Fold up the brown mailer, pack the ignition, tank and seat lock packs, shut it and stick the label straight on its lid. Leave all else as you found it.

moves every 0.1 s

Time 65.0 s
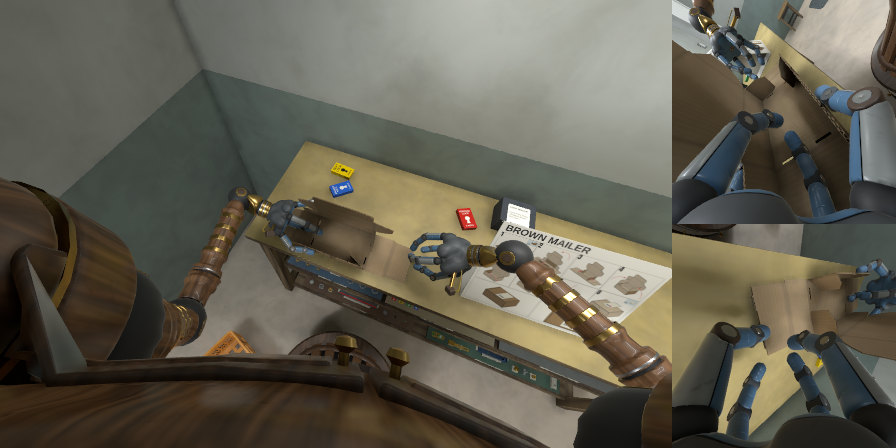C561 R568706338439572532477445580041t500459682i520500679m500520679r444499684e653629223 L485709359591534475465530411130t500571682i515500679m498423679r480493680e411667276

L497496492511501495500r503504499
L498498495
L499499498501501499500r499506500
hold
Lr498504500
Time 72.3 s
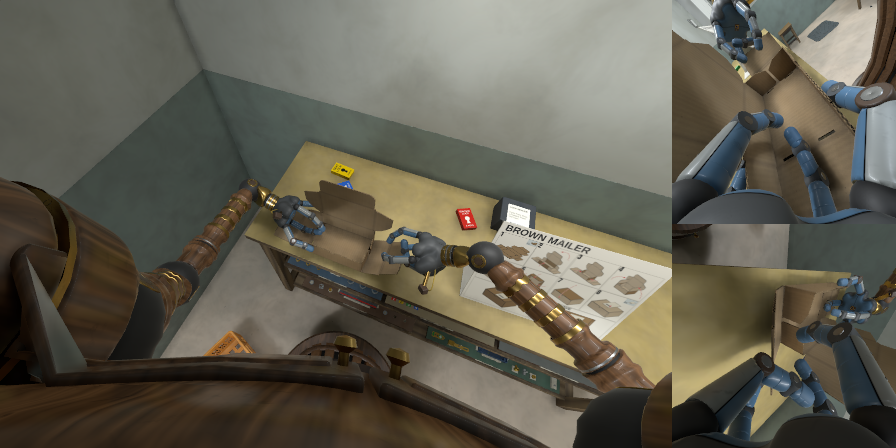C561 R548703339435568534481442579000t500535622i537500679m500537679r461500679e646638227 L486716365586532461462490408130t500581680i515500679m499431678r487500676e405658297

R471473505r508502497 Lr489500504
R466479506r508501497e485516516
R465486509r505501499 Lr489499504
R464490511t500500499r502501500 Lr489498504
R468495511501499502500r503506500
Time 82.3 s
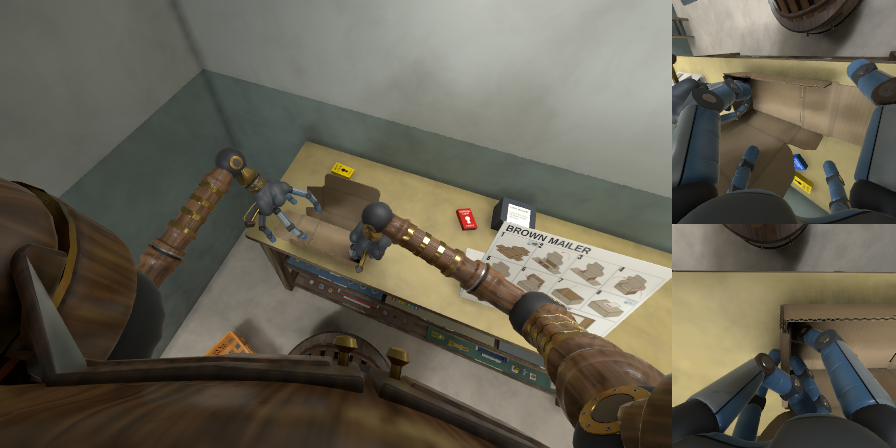C561 R530720346501600509460492591000t500533609i529497684m497529683r485498682e613652278 L470696364557581483422547459170t500615673i574500683m500426683r385500673e386653282

Lt500506498i491500501m500509501r492500497
Lt500506498i490500501m500510501r494500498
Lt500506498i489500501m500510501r495500498
Lt500505498i490500500m500510500r495500498
Lt500505498i489500500m500510500r496500498
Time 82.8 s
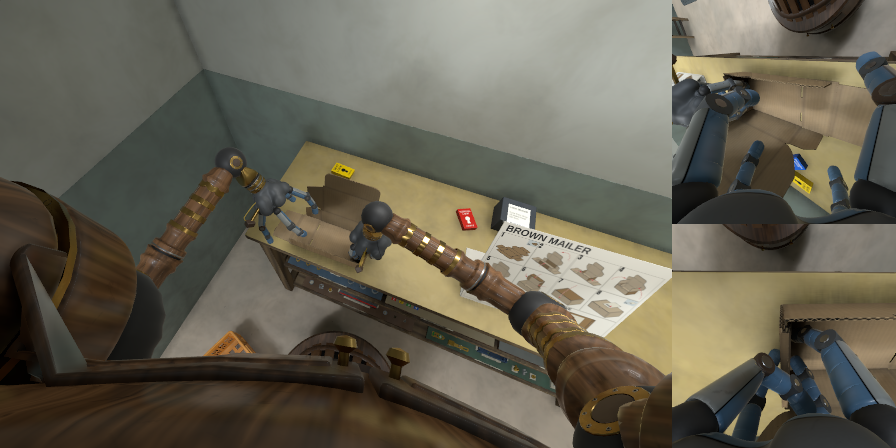C561 R530720346501600509460492591000t500532608i529497684m497529683r485498682e613652278 L470696363557581483422547459166t500625670i559500685m500440685r375500669e386653282

Rt500501514i492503496m503491496r507502496 Lt500505498i489500500m500511500r496500499
Rt500500516i491505496m504494500r508504495 Lt500505498i490500500m500510500r496500499
Rt500498519r510506494 Lt500505498i489500499m500510500r497500499
Rt500493525r514506493 Lt500505498i489500499m500511499r497500499
Rt500491526i494501497r514506492 Lt500505497i489500498m500511498
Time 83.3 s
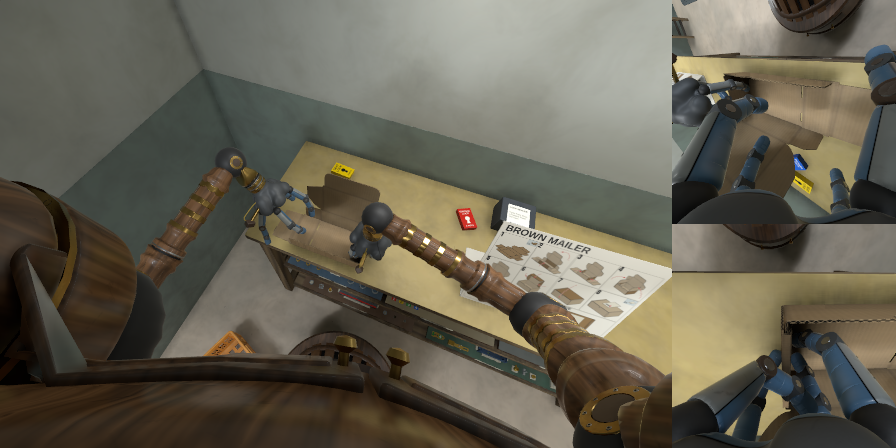C561 R530720346501600510460492591000t500536613i525502682m502526684r485500681e613652278 L470696364557581483422547459159t500633666i543500684m500455685r369500667e386653282

Rt500491526i493502497 Lt500505497i489500498m500511498
Rt500490527i493502497r514507492 Li489500498m500511498
Li489500498m500510498
Li489500498m500510498
Li490500497m500510498
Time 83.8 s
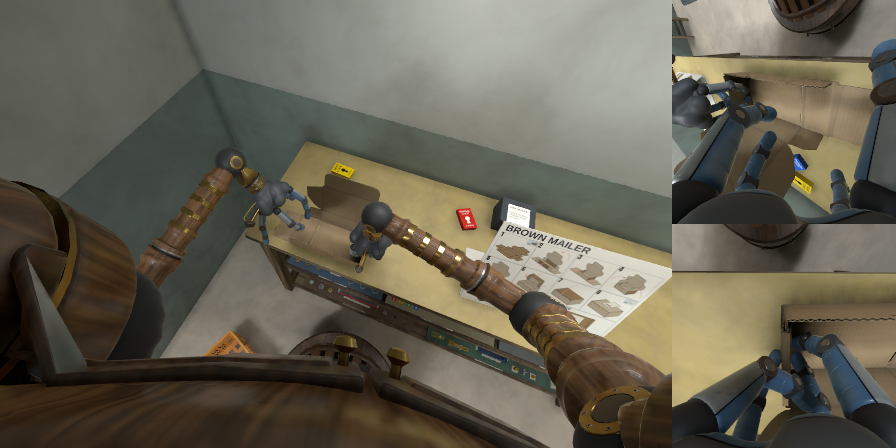C561 R530719346502600510460492591000t500538619i521506680m502526684r486499681e613652279 L470696364557581483422547459148t500638663i527500681m500471681r367500666e386653282

Lt500501500m500509498
Lt500501499m500506498
hold
hold
R500510500500500502500 Lt500501499
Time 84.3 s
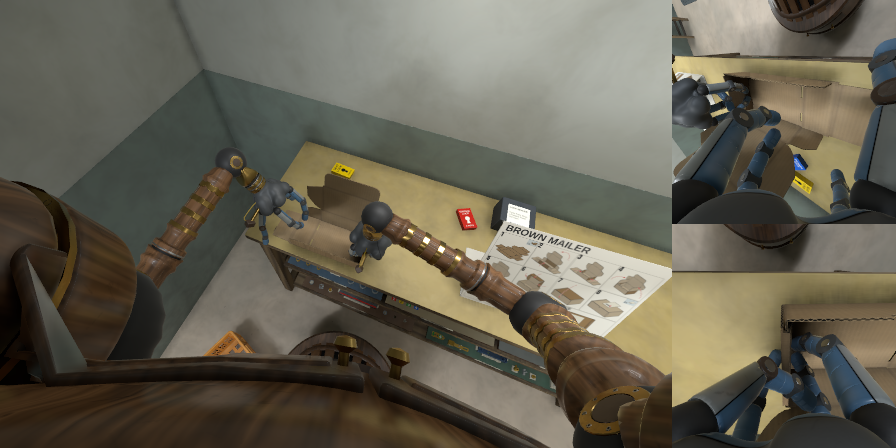C561 R530719346502600510460492591000t500538620i521506680m502526684r486499681e613652279 L470696364557581483422547459140t500639663i520500679m500480679r367500666e386653282

R500506500501500504500
R501503500501499505500
R501500499502498506500t500496499r506503497
R500498500502499506500t500494498i495501497m501496499r511505494
R500498500502499505500t500493507i494502497r514508493
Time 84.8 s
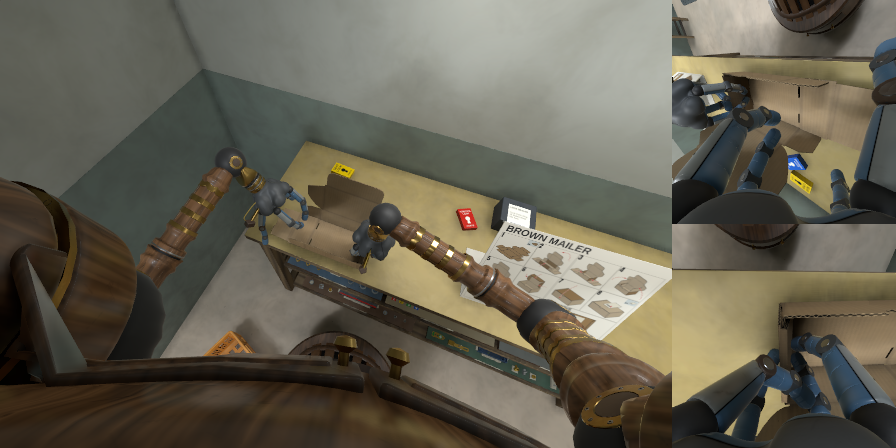C561 R529718346494599512460486591000t500534620i520506680m503525683r485497681e616652273 L470696363557581483422547459141t500640662i520500679m500480679r367500666e386653281

R500497499t500493506r514510492
Rt500494505i497500499m499497500r514510492
R499502498499500498500t500496502i500499500m497498500r514510492
R499504499498501495500
R499505500497501493500t500507496r501497500
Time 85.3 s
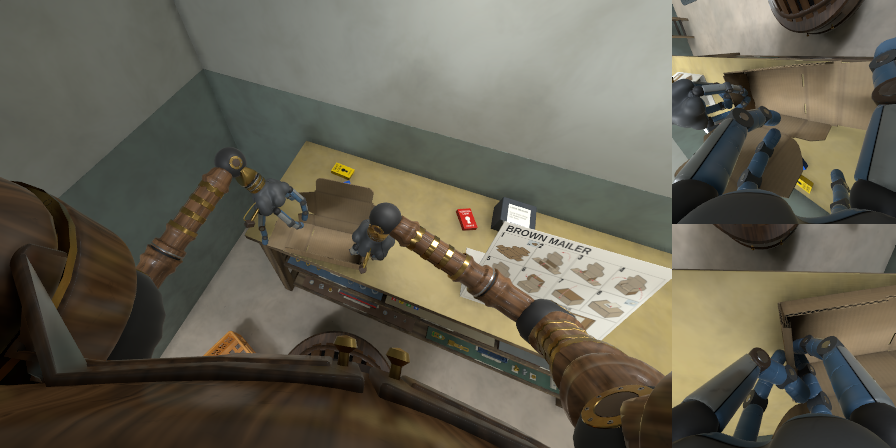C561 R529718346494599512460487591000t500527624i519510679m506526685r490502679e615652274 L470696363557581483422547459141t500640662i520500679m500480679r367500666e386653281

R499507500497500493500t500509496r500494500
R500511499t500509499r500492500
R501512499t500508500i496500498r500495499
R502511500500501499500t500503506r500501500
R501512501t500497507r500504500
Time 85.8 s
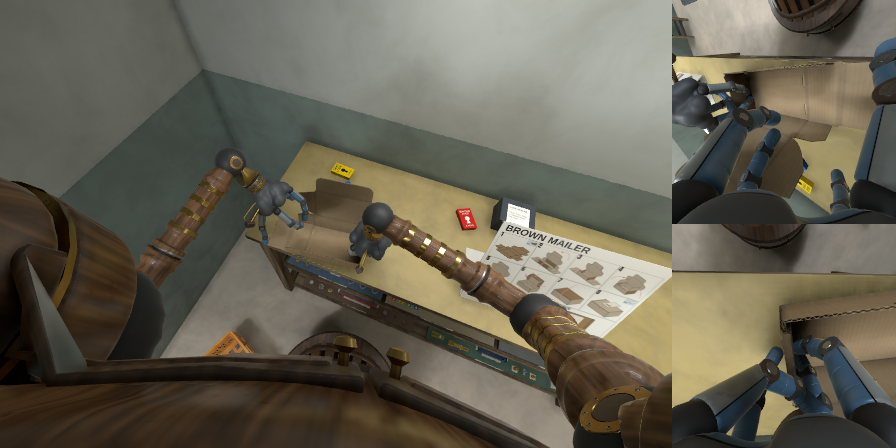C561 R529720346500599511460490591000t500541617i519511679m505532686r490495678e613653278 L470696364557581484422547459141t500640662i520500679m500480679r367500666e386653282

R501511502498500498500
hold
Rt500493507i494490500r500502500
Rt500493507
Rt500493507i494490500
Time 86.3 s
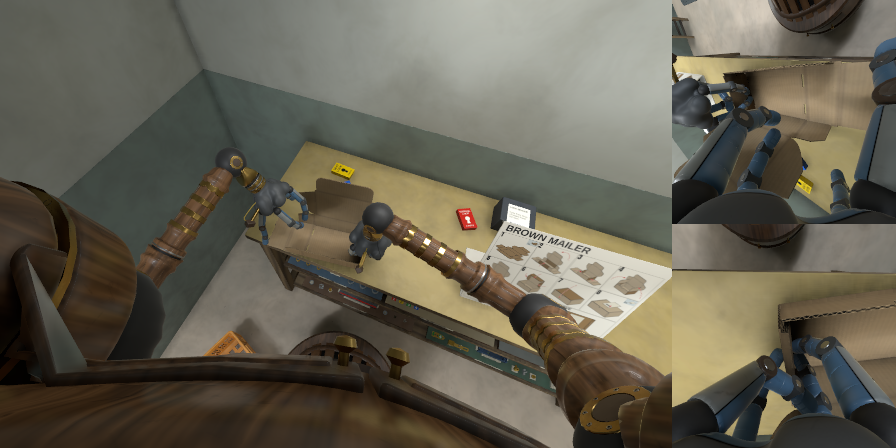C561 R529720347500599511460490591000t500537614i519509680m504528685r490499679e613653278 L470696364557581483422547459141t500640662i520500679m500480679r367500666e386653282

Rt500493511i493490499r500502500
Rt500492517i492490498r500504500
Rt500492523i489490496r501505500
hold
hold
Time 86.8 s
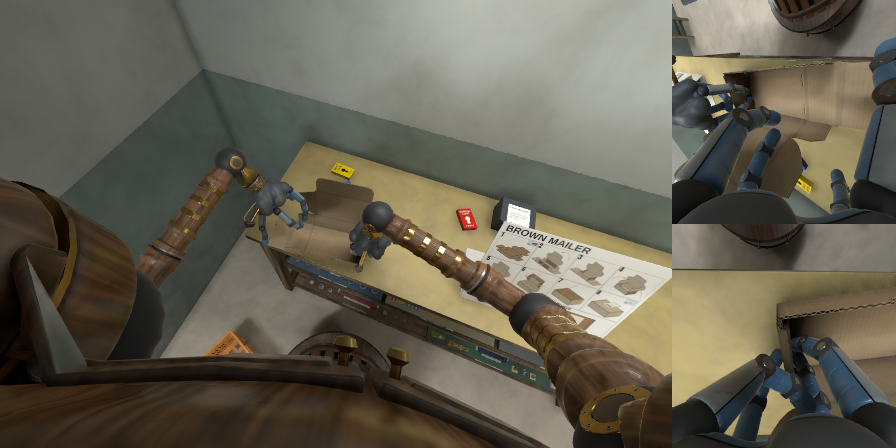C561 R529719347499599510460490591000t500535615i519506682m504527685r489500680e613653278 L470696364557581483422547459141t500640662i520500679m500480679r367500666e386653282

hold
hold
R502509498499500500500
R503506498500500502500
R503503497501499503500
R503500497501499503500t500499507i498491498r504501497
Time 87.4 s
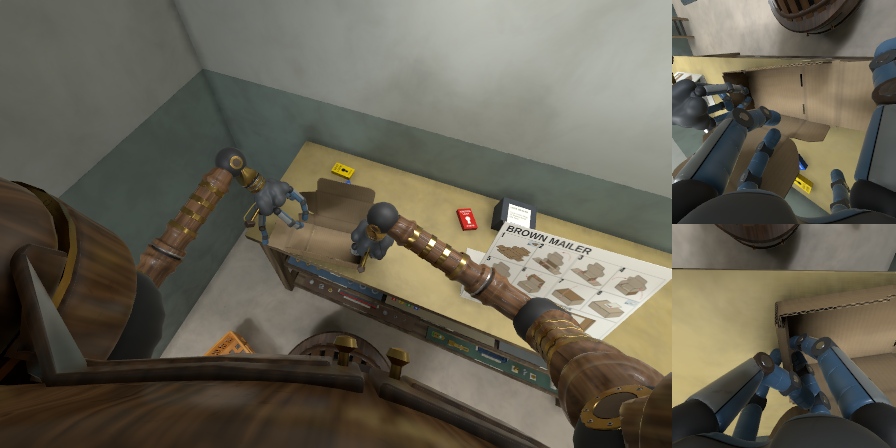C561 R529719346495599511460487591000t500533622i519503682m503525684r487499681e615653274 L470696363557581483422547459141t500640662i520500679m500480679r367500666e386653281

R503498497502499504500t500500507i498490498r505502497
R503497498502499504500t500501506i499490498m499497499r506503496
R503498498t500500499i495490497r509504495
Rt500498499i492492495m501496499r511506493
Rt500496502i488495494r513507492
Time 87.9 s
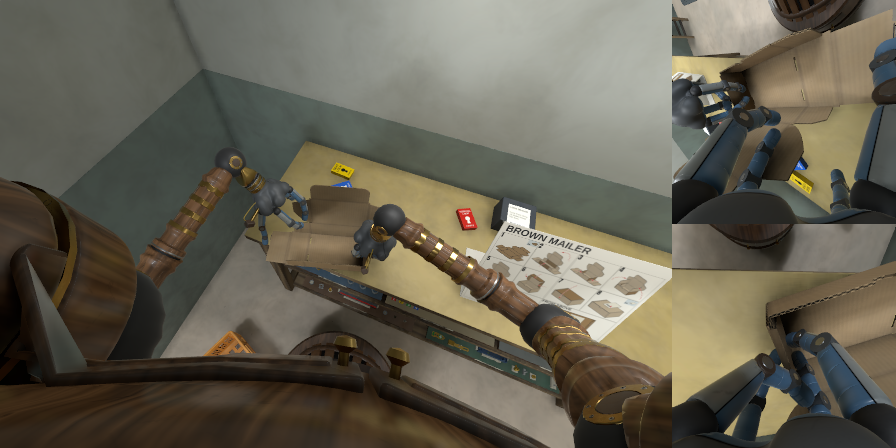C561 R529718346490599513460484590000t500534622i519496681m505524684r488499679e617653271 L470696363557581483422547459140t500640662i520500679m500480679r367500666e386653281

Rt500500497i493505496r503502498
Rt500500495i501510499m495494497r505503499
Rt500501493i506510500m493485494r507503498
Rt500501500i506508500r508504498
Rt500501503i502499499m494487494r510505495
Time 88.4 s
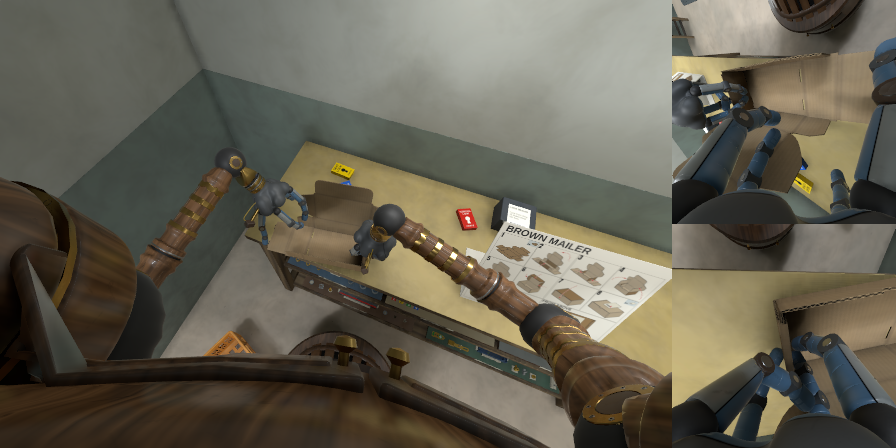C561 R529718346491599513460484590000t500534619i523507680m503521683r490498680e617653271 L470696363557581483422547459140t500640662i520500679m500480679r367500666e386653281

Rt500501504i498495499r509508494
Rt500500501i497494500r504510497
Ri495491499r500510498
hold
hold
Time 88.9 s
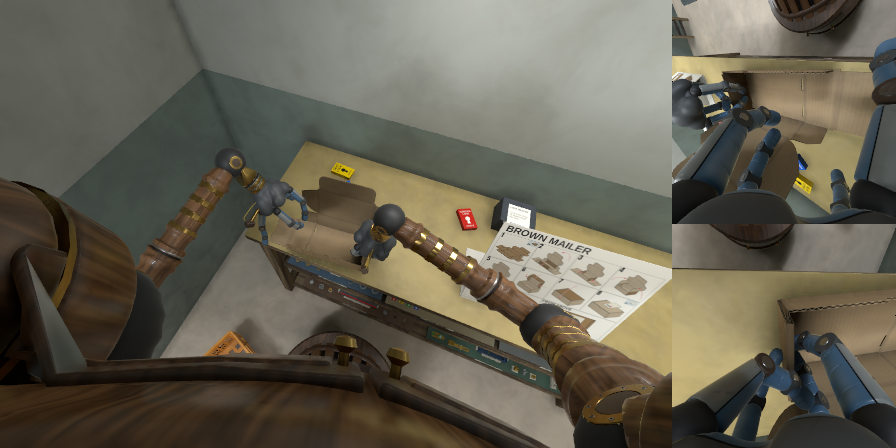C561 R529718346490599513460484590000t500534619i520500679m502520683r488498679e617653271 L470696363557581483422547459140t500640662i520500679m500480679r367500666e386653281

hold
hold
hold
hold
hold
hold
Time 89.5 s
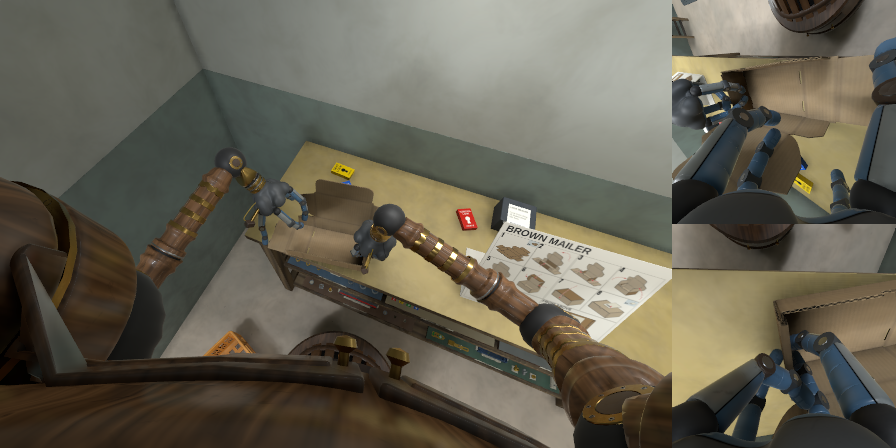C561 R529718346491599513460484590000t500534620i519499679m502520682r488499679e617653271 L470696363557581483422547459140t500640662i520500679m500480679r367500666e386653281

R502499498500503500500
R504499497500506500500e501501497
R504500496500507500500
R504500497500507500500t500500502i501502500r504502500
R504499496500507500500i502504500r506503499
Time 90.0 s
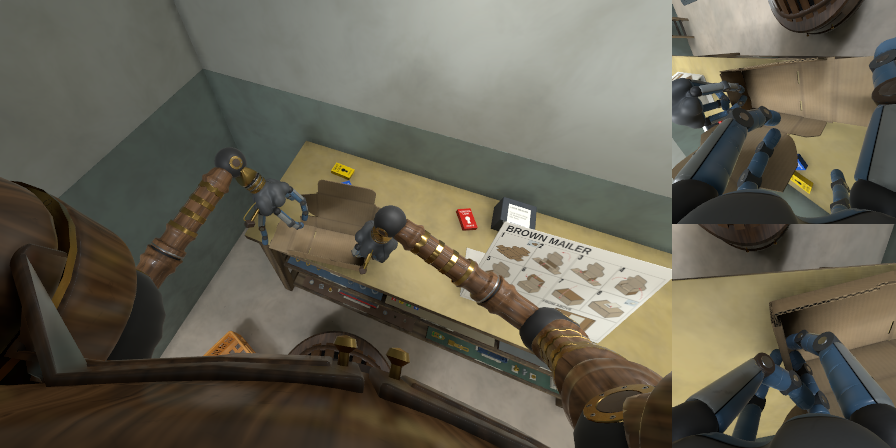C561 R530718345492599514468484593000t500534620i519498679m503520683r488499679e617654269 L470696363557581483422547459140t500640662i520500679m500480679r367500666e386653281

R503499496500506500500i502505500r506504499
R502501498499505498500i501501500r509506497
R501503499497504495500i500499500r509508495
R500505499496502493500t500500499i498495500r504510497
R499507499496501493500t500500498i497496499r497503500
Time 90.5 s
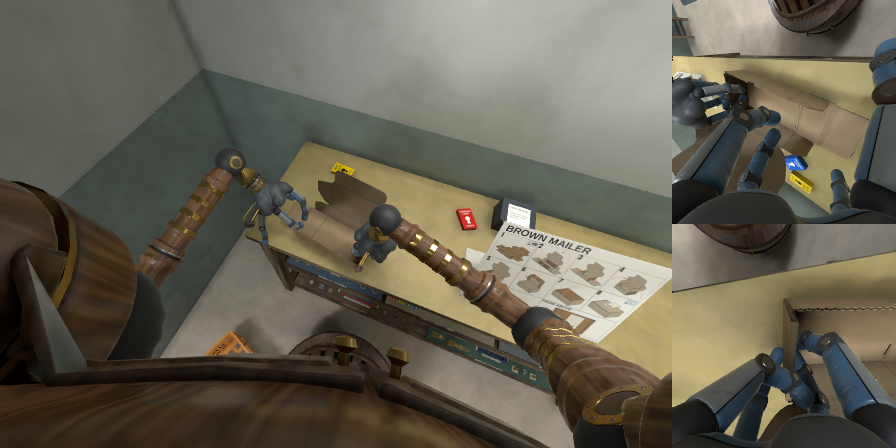C561 R532718344499599511476489597000t500534620i522503680m503520682r491499679e613655271 L470696363557581483422547459140t500640662i520500679m500480679r367500666e386653281

R499511499t500499497i495494499r494504501
R500514499499500498500i494492497r494505501
R501513499t500498500i493490497r496506500
Rt500497506i492490496r501505499
Rt500497513r506504498
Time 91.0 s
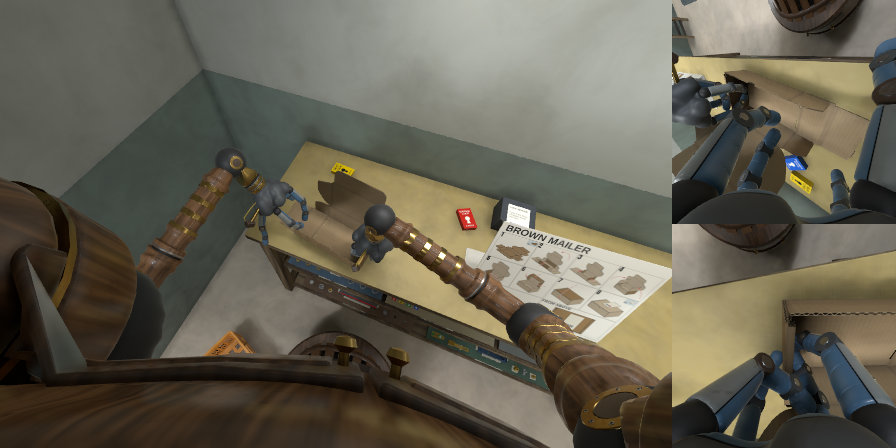C561 R531720345501599510477490597000t500533612i520501679m503518681r485501680e611656273 L470696364557581483422547459140t500640662i520500679m500480679r367500666e386653282

hold
L502500500
R502512498t500501512i499500500r508499497 L507503506500503500500
R501515499499499499500t500499516i499499499r510498496 L514507513500506500500
R501517500499499500500t500496520i498497499r511498495 L520512520500509500500
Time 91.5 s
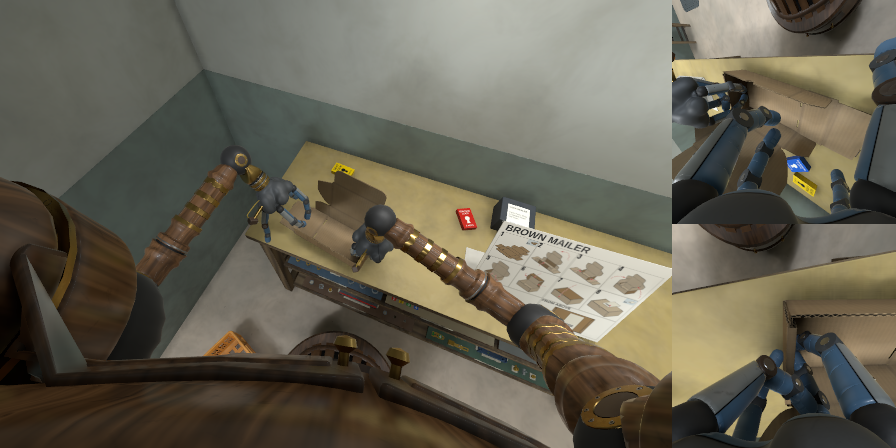C561 R531720346501599512476489597000t500536613i521503679m503520682r488499680e612656273 L473698367556581481420547463141t500640662i520500679m500480679r367500666e388652288

R501518500498500500500t500492524i497494498r512499494 L525516524500510500500
R501519500498500500500i496492498r512502493 L524519518501508500500e513493534
R501520500t500491524i496490498r511504494 L521521507501505500500
R501520500 L516519499
Rt500495515i500498501r500505499 L512516495
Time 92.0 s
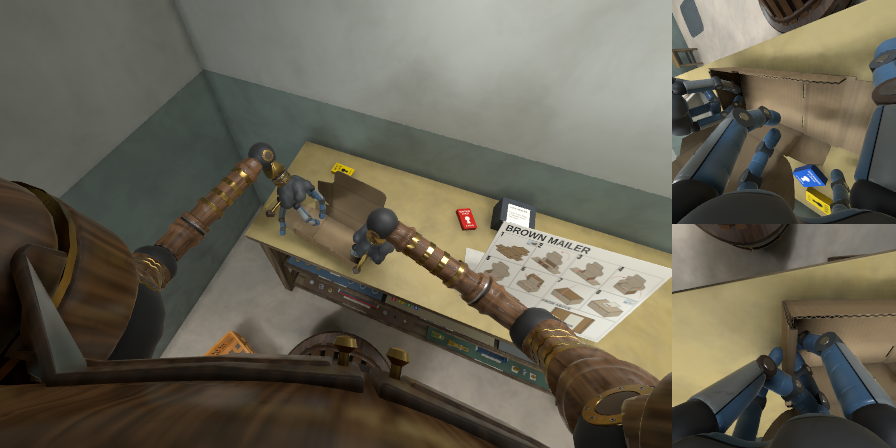C561 R531721346499599514477487596000t500537613i520501679m502520681r490497679e613656271 L484708373553580473416547473141t500640662i520500679m500480679r367500666e394650303

Rt500492522i500497501r500508499 L507510496
Rt500491527i499496501r501510498
Rt500491525i497495500r502510498 L500500500
Rt500492524i496494498r504510498
Ri495493497r506510498 Lt500496504r504500503
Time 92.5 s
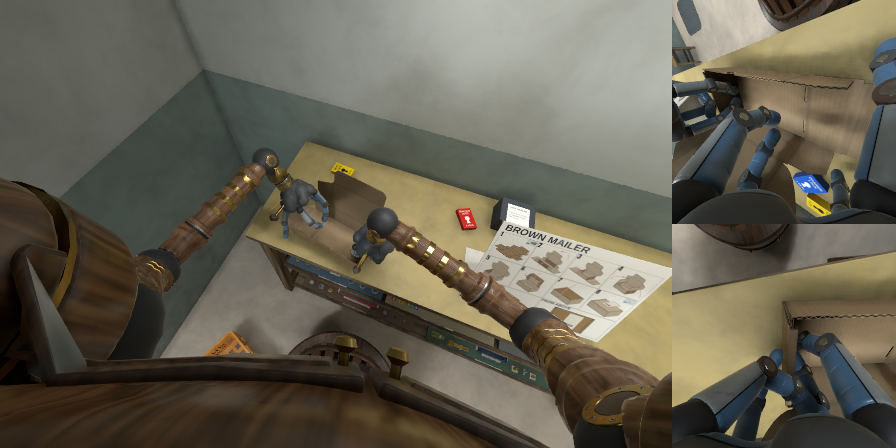C561 R531721346499599513477487596000t500537612i521501680m502520682r488499679e613656271 L486711373553581474416547473141t500640662i520500679m500480679r368500666e396652302

R501520501 Lt500481513r513500508
Lt500476514r514500508
Rt500494515i499498499r503502499 Lt500475513r514500507
Rt500492520i498498498r504503498 Lt500474511r515500507
Rt500491524i497497498r505504498 Lt500473509r515500506
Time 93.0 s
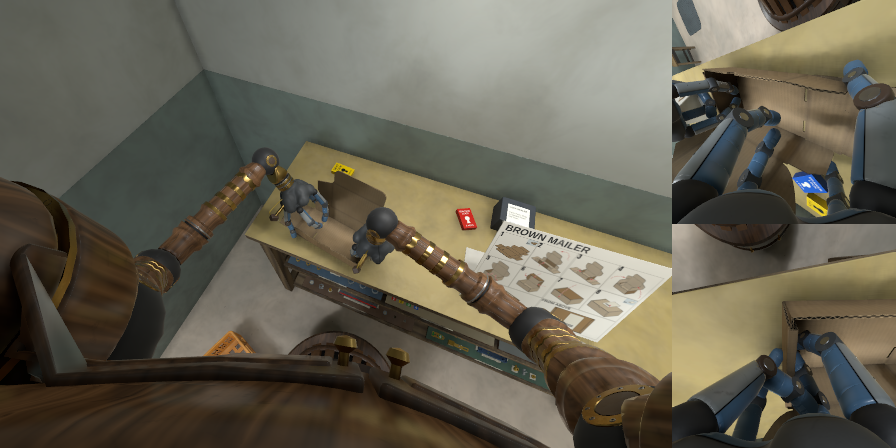C561 R531721346499599513477487596000t500536611i521501679m502520682r489498680e613656271 L486711373553581474416547473109t500609680i520500679m500480679r385500676e396651302

Rt500491527i496495497r506506496 Lt500472507r515500505
Rt500491527i495494497r508508495 Lt500472505r515500505
Ri493494497r508509495 Lt500472502r515499504
Lt500471500r515499504
Lt500471498r516499503
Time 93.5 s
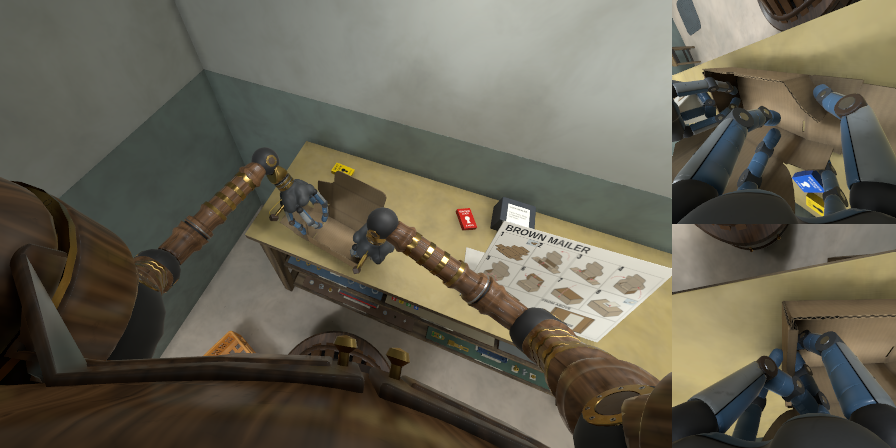C561 R531721346499599514477487596000t500537612i521501679m502521682r489499680e613656271 L485711373553581474416547473067t500566688i520500679m500480679r405500683e396651302

Lt500471496r516499503
Rt500496513i499499500r502502499 Lt500475494r516499502
Rt500493521i498498500r503503499
Rt500491526i497498499r505504498
Ri496496499r507506498
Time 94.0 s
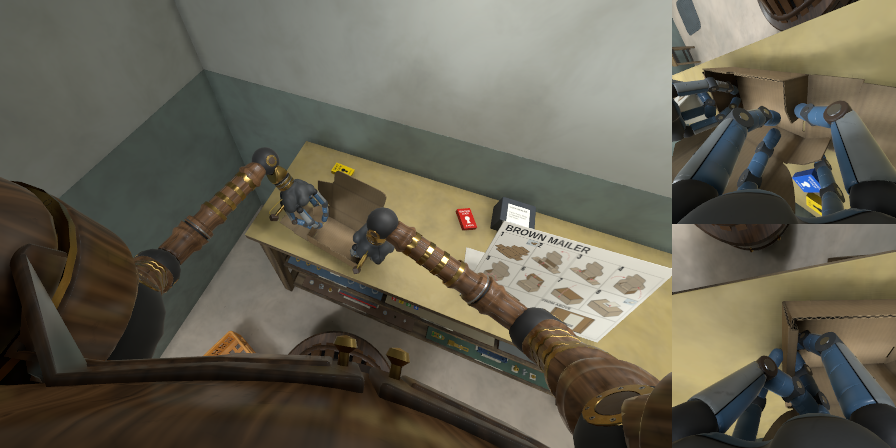C561 R531721346499599513477487596000t500537611i521501680m502521682r488498680e613656271 L486711373553581474416547473035t500535682i520500679m500480679r419500685e395651302

Ri494495497r508507496
Ri493494496r510508494
hold
R501517501 L499500495
R501514500496500497500 L497500489
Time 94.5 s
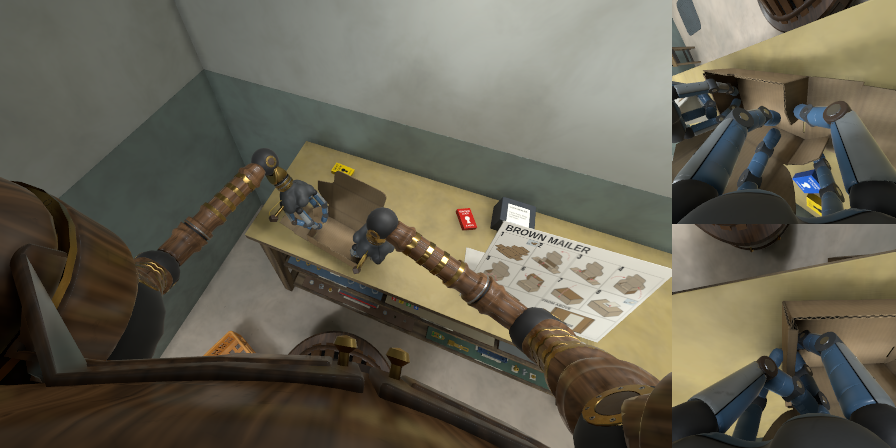C561 R531721345499599513477487596000t500537613i521501680m502521682r489499680e613656271 L485711371553581474416547473034t500533682i520500679m500480679r420498685e395652301

R501511500495500497500 L497499486
R501509500495499497500t500496511i498499499r502501499 L496499487499500501500
R501508500t500493518i496498498r502502498 L500500492
Rt500491523i494497497r504503497 L504500499
Rt500492520i492495496r505504496 L507500503
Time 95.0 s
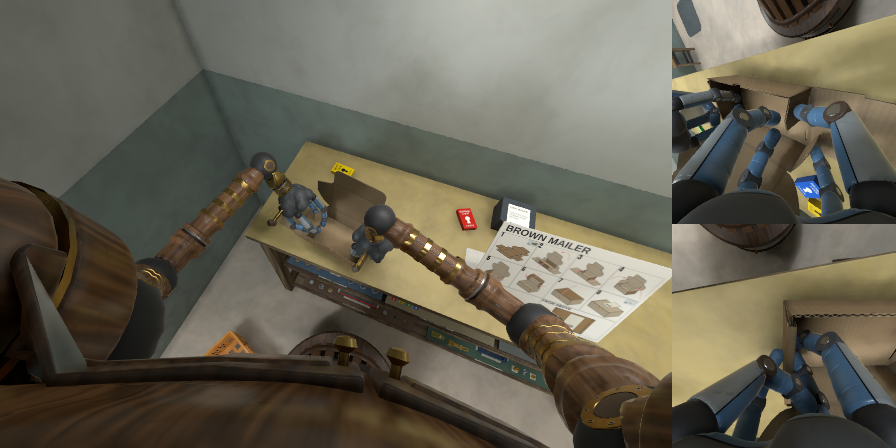C561 R531720345501599510476490597000t500536614i522501680m502521682r489499679e611656273 L485711367552581474415546473034t500534682i520500679m500480679r422500686e394653296

R502511499498500498500t500492518i489494495r507505496 L509500504
Rt500492516i488494493r508506495 L510501503
L510502501
L513504497
Rt500499512i497500499r502502500 L517506492
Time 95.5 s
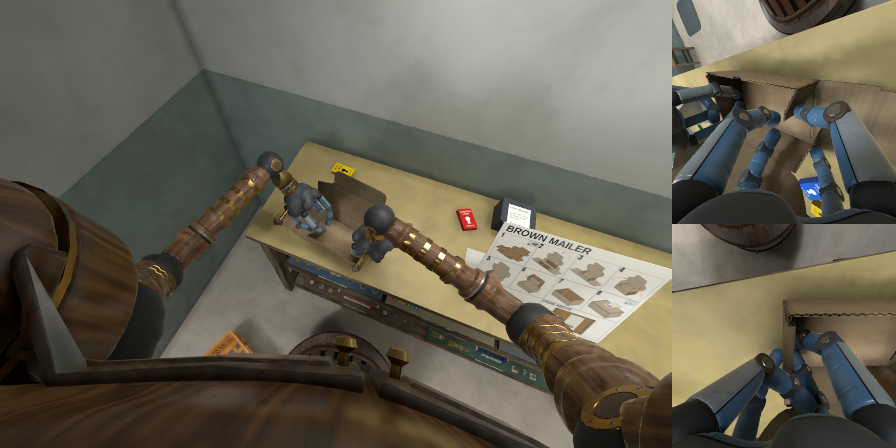C561 R531720345502599510476491597000t500534614i522500679m502519682r489498679e611656273 L489712368552581473415546473034t500533682i520500679m500480679r422500686e397653298

Rt500498517i495500499r504504500 L519507489e506505498
Rt500497519i494499499r506505499 L519507488t500508497e506504498
Rt500494521i491498497r507507498 L518507489
R501510499t500491525i490496496r508507496 L516506491t500508497
Rt500491520i488494494r508507495 L510504494t500508497
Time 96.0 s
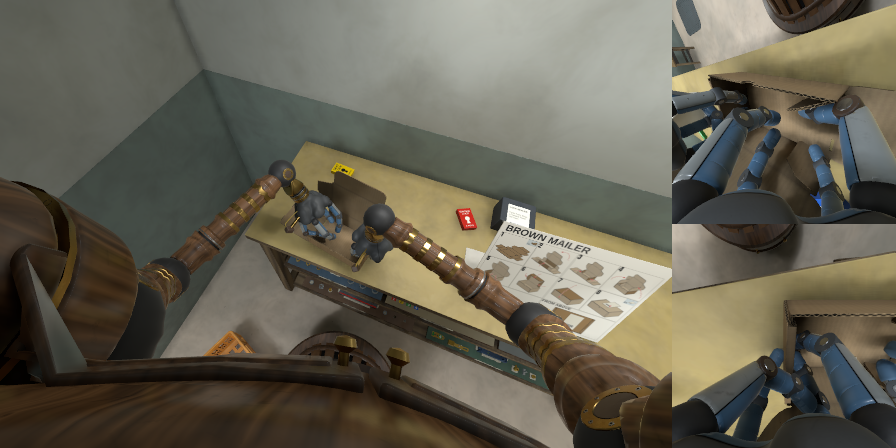C561 R531720345502599510476491597000t500537617i522502681m502522682r489500681e611656273 L498715363552581474415546473042t500541678i520500679m500480679r425500686e400656297

L504502498r501498500
L497500504t500503499r501499500
L489497509
Rt500498507i498498498r501501498 L484494513t500493504r502500500
Rt500495509 L482493515r505500500
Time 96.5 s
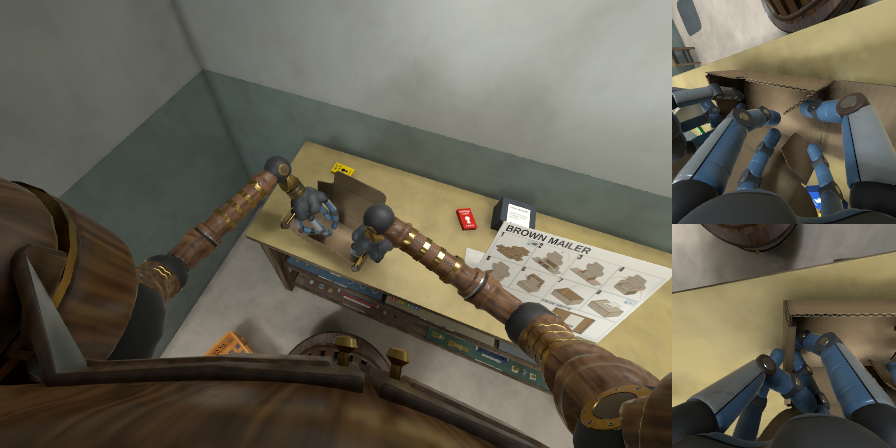C561 R531720345502599510476491597000t500536616i522501680m502521682r489499680e611656273 L493713367552581473415546473042t500542679i520500679m500480679r428500686e399654299

Rt500493513i497496497r501502498 L478492516500500499500r507500500
Rt500492518i495495496r503504497 L474491517499500498500r508500500
Rt500491522i493494496r505505498 L467489520499500496500t500499500r506500500
Rt500492520i491494496r507507498 L463487523498501495500e486486512
R502512498499500501500 L459488525498501496500e485483515
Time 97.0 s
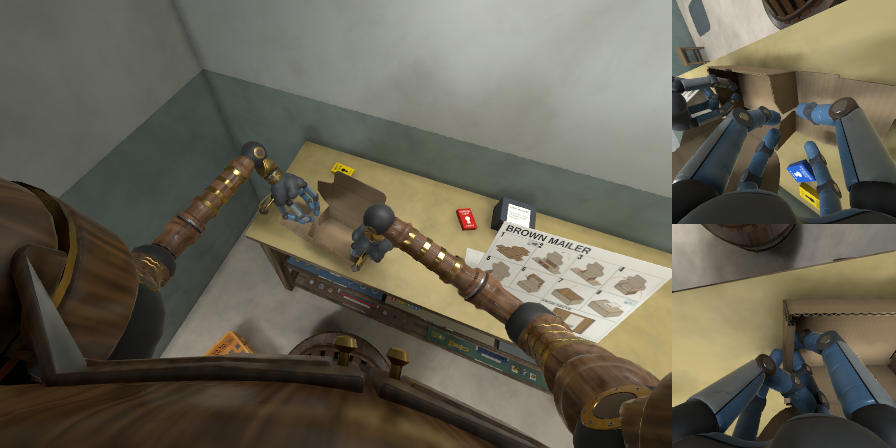C561 R531720345502599510476490597000t500535615i522500679m502520682r488499680e611655273 L476707378557577471418550472039t500538680i520500679m500480679r437500686e393649303

R503512497501500504500 L458490525498500496500e487483516
R505512497503500505500t500498507i496500499r503502498 L459493525498500496500e490483516
R504511497503499506500t500497510i495501499r505503497 L460497525e493483519
R504511497503499507500t500495513i493501498r505504496 L467499521500500499500e495485517
R504510497503500506500t500493518i492499498r507506496 L476500515
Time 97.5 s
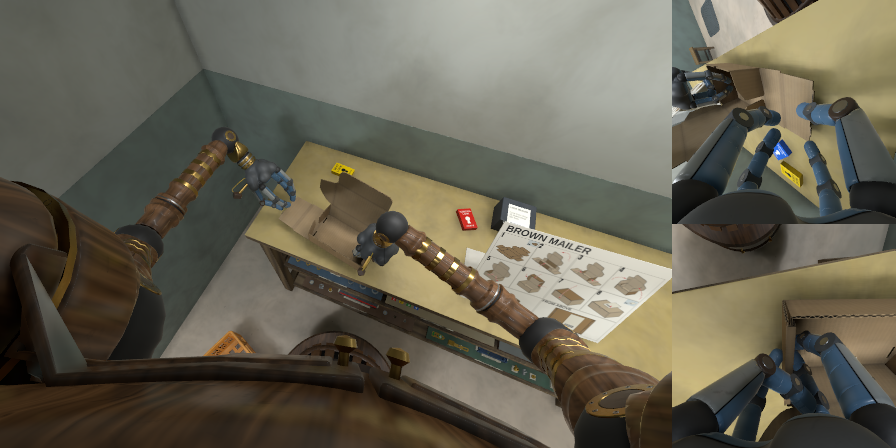C561 R532720344491598517478481596000t500535615i520502680m502519682r488498679e617656265 L455705390561573469421554471039t500538680i520500679m500480679r437500686e388640311

R503510497502500504500t500491523i492498497r509507495 L488500508
Rt500490526i492496496r510509495 L496500502
hold
R501511499t500498507i500497498r504502499
Rt500495508i502496499r506503498 Lt500498500i506500500m500494500r494500498
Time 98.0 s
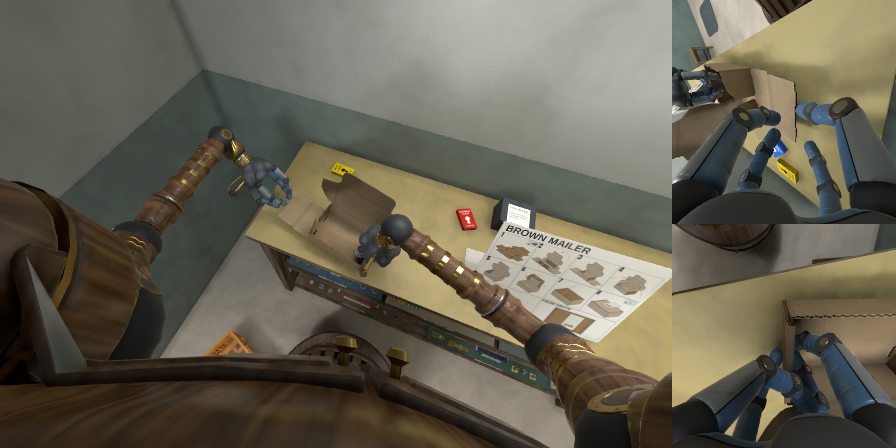C561 R532720344488598519478479595000t500536615i521502680m502520682r488499680e619656262 L453706392561573470421554471039t500538680i520500679m500480679r437500686e387639313

Rt500493508i502495499r508504496 Lt500499499r515500498
Rt500493508i500493498r509505495 Li506500500m500494500r515500498
Rt500493511i497494498r510506494 Li506500500m500494500r515500498
Rt500493516i495494498r510508494 Li506500500m500494500r514500497
Li506500500m500494500r511500497
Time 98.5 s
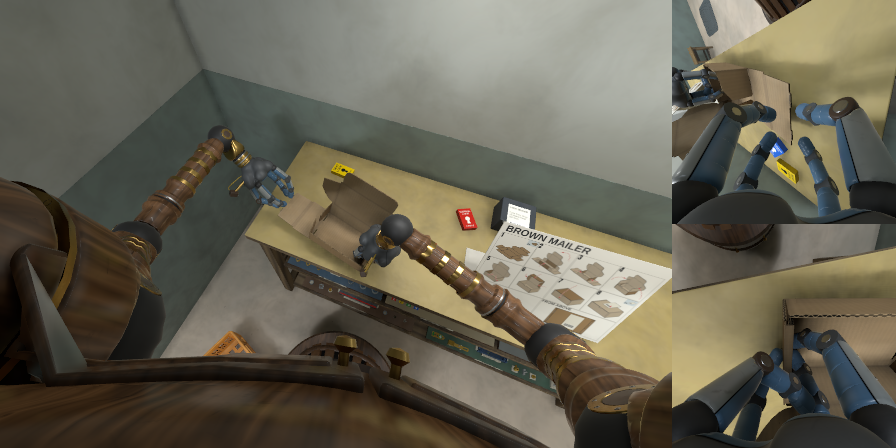C561 R533720344488598519479479595000t500532614i522499679m503518681r489498679e618656262 L453706392561573470421554471047t500537679i530500679m500471679r455500682e387639312

Li507500500m500493500r509500497
Li507500500m500493500r505500497
hold
Rt500502511i496502500r502503499
Rt500501513i493502499r503505498
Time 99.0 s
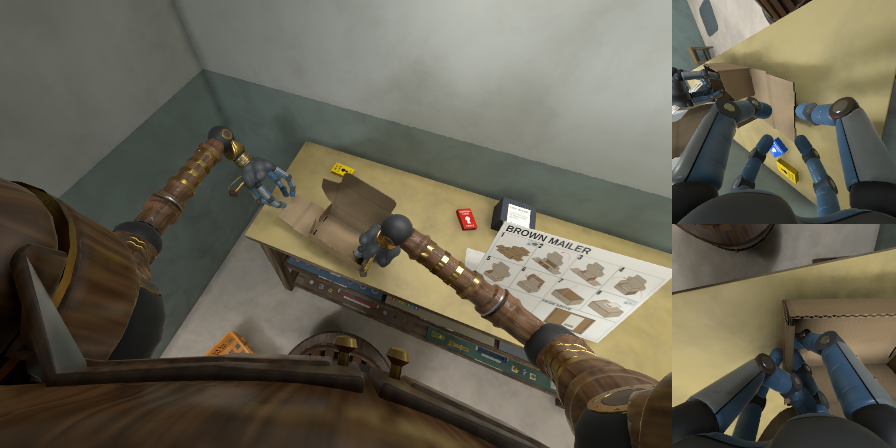C561 R532720344488598519478479595000t500535613i521501680m502519682r488498680e619656262 L453706392561573470421554471055t500537679i537500679m500463679r463500679e387639312

Rt500500516i493502499r505507498
Rt500495520i492500497r507507496
Rt500492523i492498496r509508495
Rt500491524i493495496r511508494 L502507497
L502517495500499501500
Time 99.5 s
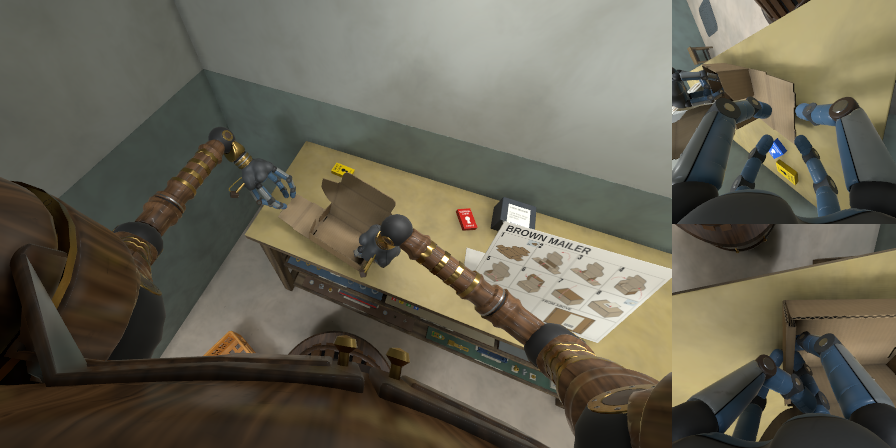C561 R532720344488598519478479595000t500536617i520502680m502520682r488499680e618656262 L453708391561573470421554471055t500537679i537500679m500463679r463500679e388639312

L504523493
L505524493500499501500
L511517490
Rt500496506i499497498r504501498 L519507487501499501500e503509490
R501511500498499498500t500493507i500495499r506502497 L522501487e502508490
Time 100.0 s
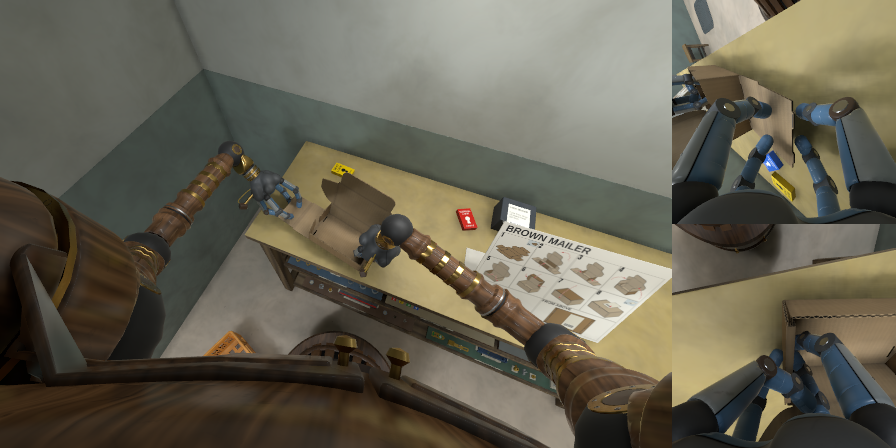C561 R532720344488598518478479595000t500536615i521502680m502520682r488499680e619656262 L459717386560574471421553470055t500537679i537500679m500463679r462500679e391644308

R500510500496499495500t500493506i501494498r507502495 L521499487500500500500e504507493
R499510500494500493500t500493507i499492498r509504495 L515495490498500497500e504505497
R498509500494500492500t500493511i497492497r510506494 L510489494496501493500
R499509500495500493500t500493517i495492498r511507494 L509479494496501493500r501500501
R499509499495500494500 L512470492
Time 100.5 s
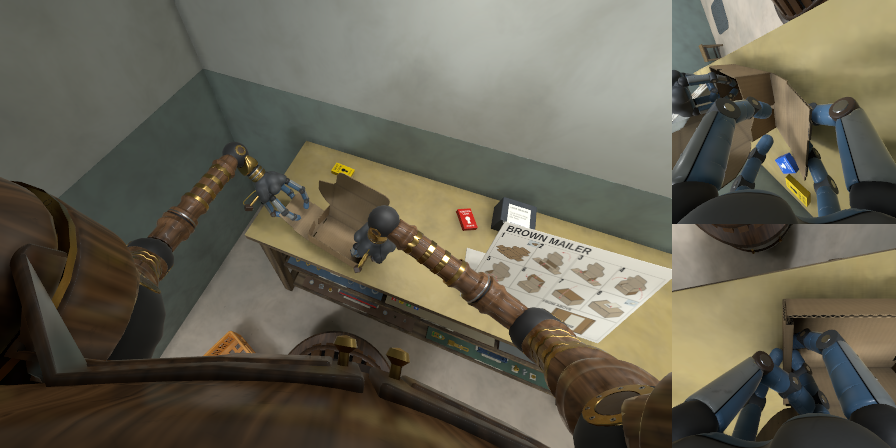C561 R532720345500599511477489597000t500532613i522499679m503518681r490498679e613656270 L466710382566568468425557468055t500537679i537500679m500463679r461501680e392647305

R500509498496500495500 L515465490r503498500
L518466489r504497499e496499498
R500510497t500505507i495501499r501504500 L521471487r506496498e498500498
Rt500505508i493502499r502505500 L526477484r505496497e502503496
Rt500503510i492501498r503506498 L530484482r504496497e506506495
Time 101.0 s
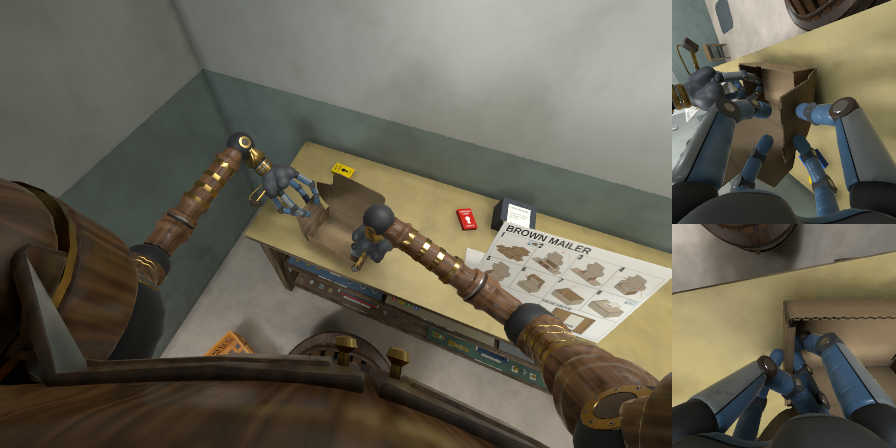C561 R531720345503600510476491597000t500536613i521503680m502521682r488500680e611656273 L478694375565569468424557468055t500537679i537500679m500463679r466498678e391648302

Rt500498514i492497497r505506497 L531489481r501498498e508508495
Rt500494518i491494496r506505496 L529494482499500499500r497501500e509509495
Rt500492519i491491495r508505495 L526499484499500498500r494504502e510509495
L523505486499501498500r492506503
L522510486r497502502
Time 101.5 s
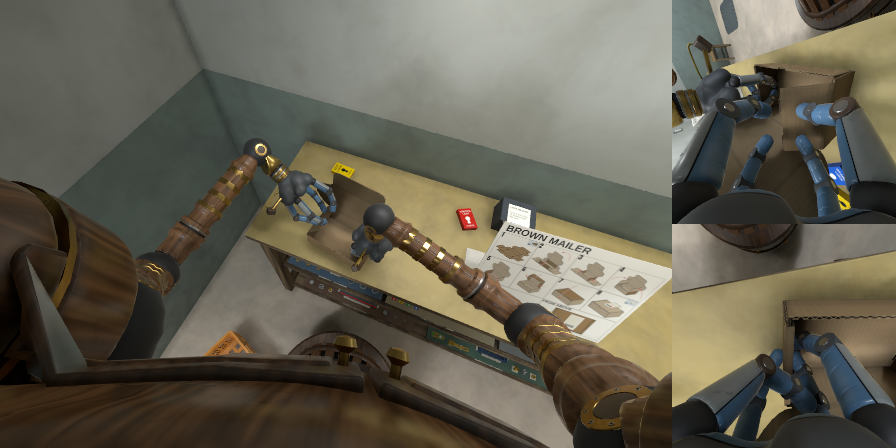C561 R531720345502600509477492597000t500536615i520501680m502520682r489499679e611656273 L492694367566567467425558468055t500537679i537500679m500463679r460502679e396652299

Rt500497511i499497499r503501499 L519513488r501499500
Rt500495516i499497498r504502499 L513514491
Rt500493518i499495498r506503498 L503505498t500501500
Rt500493515i497494497r509504496 L493490504500499500500t500503501
Rt500493513i495493497r510504495 L481478511501499501500t500504501r501500500
